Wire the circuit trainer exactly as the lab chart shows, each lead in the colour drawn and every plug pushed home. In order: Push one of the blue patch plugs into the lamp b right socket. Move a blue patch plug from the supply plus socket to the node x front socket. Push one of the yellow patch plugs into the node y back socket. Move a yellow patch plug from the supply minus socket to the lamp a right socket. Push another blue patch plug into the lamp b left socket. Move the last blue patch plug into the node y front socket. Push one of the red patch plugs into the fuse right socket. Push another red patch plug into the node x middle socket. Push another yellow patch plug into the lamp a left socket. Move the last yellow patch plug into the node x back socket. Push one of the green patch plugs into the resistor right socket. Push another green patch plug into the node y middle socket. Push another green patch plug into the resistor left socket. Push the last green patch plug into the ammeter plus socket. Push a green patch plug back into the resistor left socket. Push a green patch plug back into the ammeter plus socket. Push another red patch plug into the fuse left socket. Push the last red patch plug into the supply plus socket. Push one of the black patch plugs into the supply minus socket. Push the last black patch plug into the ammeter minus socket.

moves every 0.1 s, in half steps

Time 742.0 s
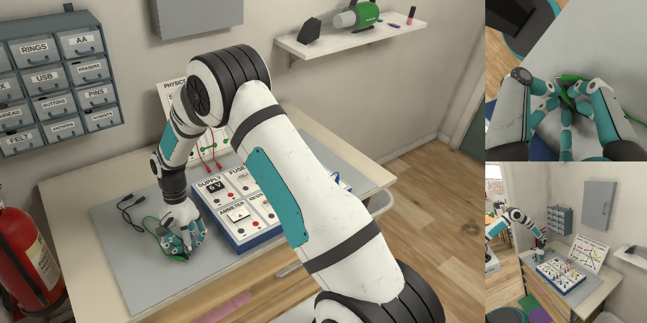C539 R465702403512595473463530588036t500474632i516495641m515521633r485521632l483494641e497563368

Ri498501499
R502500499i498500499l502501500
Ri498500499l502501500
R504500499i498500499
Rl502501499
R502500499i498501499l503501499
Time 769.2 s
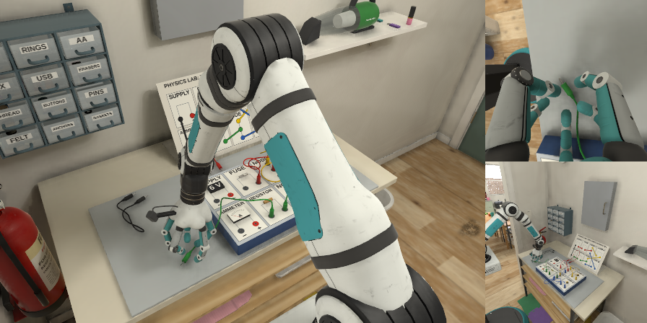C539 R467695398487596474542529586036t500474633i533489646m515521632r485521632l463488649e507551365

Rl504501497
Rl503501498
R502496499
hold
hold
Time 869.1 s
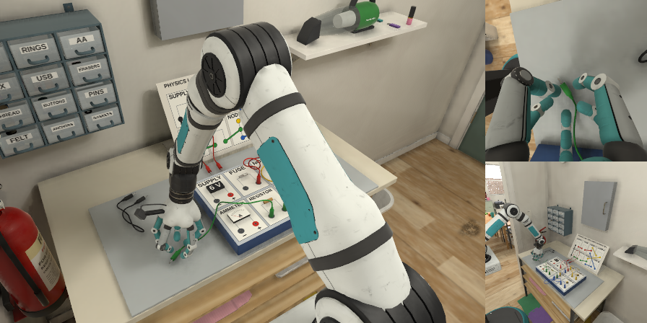C539 R460696400486596474545529584036t500474633i529490646m515521633r485521632l471490646e503554365

Ri496501499l504501499
Ri496501499l504501499
Ri496501499l504501499
Ri496501498l504501498
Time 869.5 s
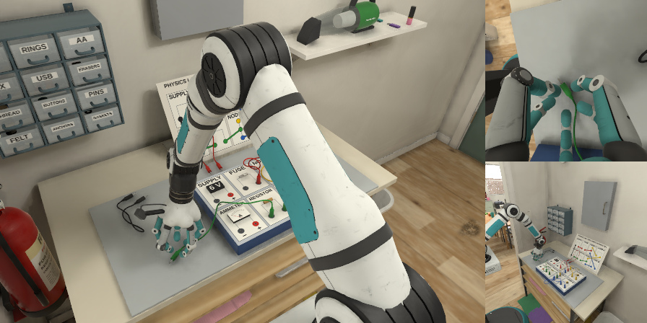C539 R460696400486596474545529584036t500474633i525492645m515521633r485521632l475492645e503554365

Ri496501498l504501498
Ri496501498l504502498
Ri496502498l504502498
R502500499
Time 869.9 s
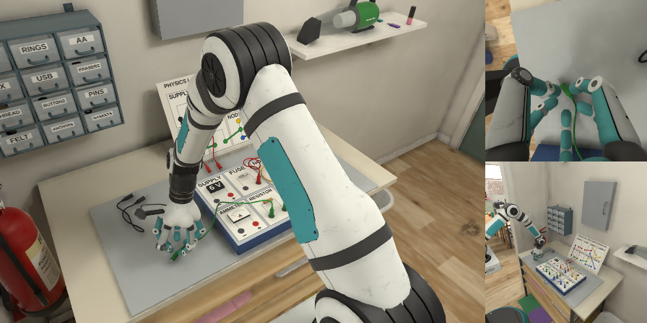C539 R460696400486596474545529584036t500474633i521493643m515521633r485521632l479493643e503554365

R502508499i497501499l503501499
R502516499i497501499l503501499
R502520499i497501499l503501499
R502520499i497501499l503501499
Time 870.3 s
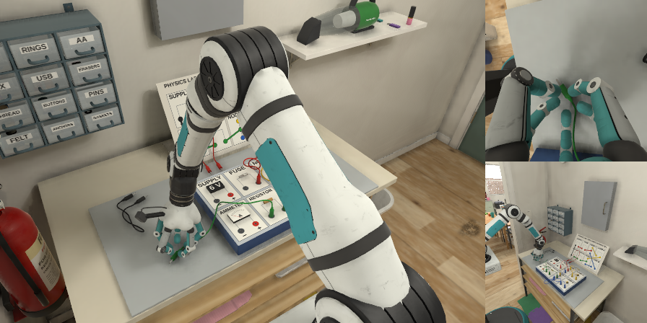C539 R459699400486596474545529584036t500474633i517494642m515521633r485521632l483495642e502556367

R502514499i497501499l503501498
R504506499i497501499
R504502499i497501499l503501498
R504502499i497501499
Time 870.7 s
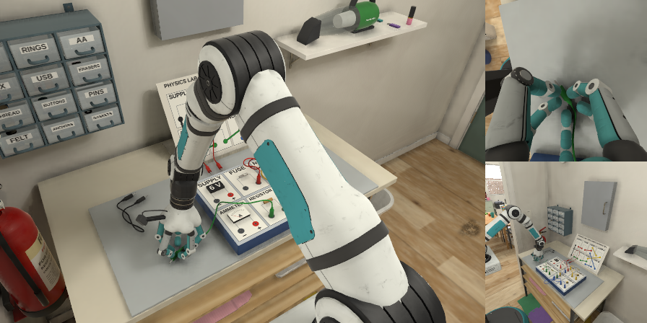C539 R460702400486596474545529584036t500474633i514495640m515521633r485521632l486495640e502558368

R502502499i497501498
Rl502500499
Ri498501498
R502500499i498501499l502501499
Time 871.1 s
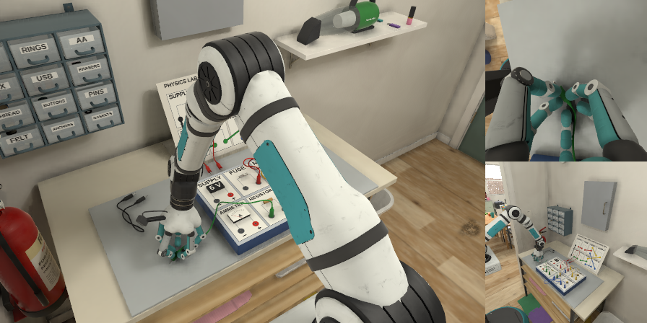C539 R460702400486596474545529584036t500474633i511496639m515521633r485521632l488496639e501558368

hold
hold
hold
R504500499
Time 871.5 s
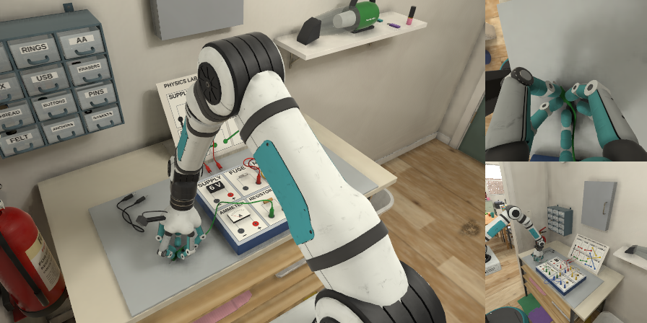C539 R459702400486596474545529584036t500474633i511497639m515521633r485521632l488496639e501559368

hold
hold
R502500499
hold
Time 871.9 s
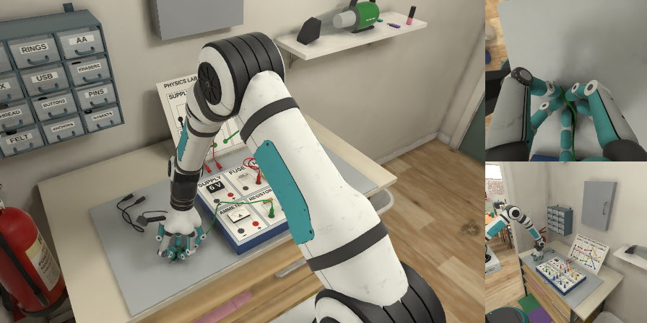C539 R460702400486596474545529584036t500474633i511497639m515521633r485521632l488496639e501559368

hold
R502502499
R502504499
R502506499
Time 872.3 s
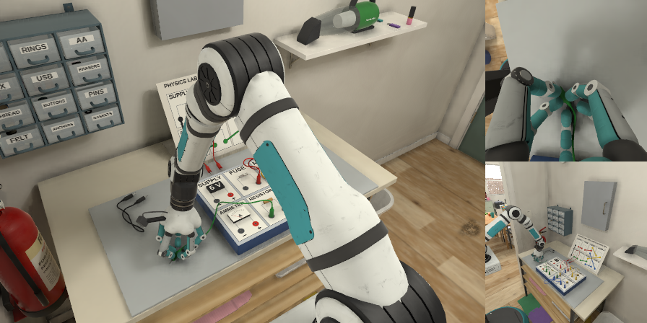C539 R460703400486596474545529584036t500474633i511497638m515521633r485521632l488496639e501559368

hold
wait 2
Ri490503496l510503497
Ri489503495l511503495
hold
